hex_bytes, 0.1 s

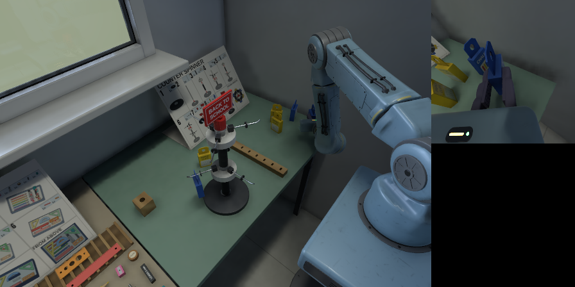R 360 668 831, 4 17 98, 100 0 -4, 18. Base. Camera 738, -6 69 72, 100 8 0

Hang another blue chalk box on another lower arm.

8A67A77EE8537E57ECFFF800800800
